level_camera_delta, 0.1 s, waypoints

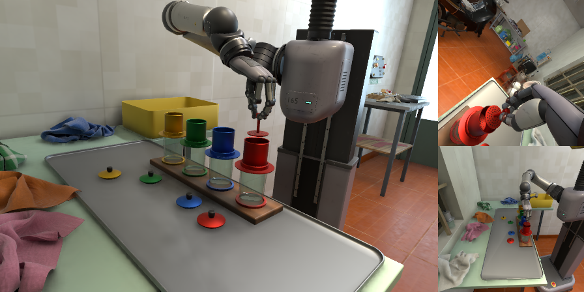R 87 112 582, 6 100 -7, 67 -9 -73, 5, tips 13 30 104, 20 47 105, 5 48 105, -8 36 47. Base. Camera 327, 2 30 95, 100 -6 0

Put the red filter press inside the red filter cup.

R499529502500500500495t500508497i499495498m501497499r500500500 B500500500
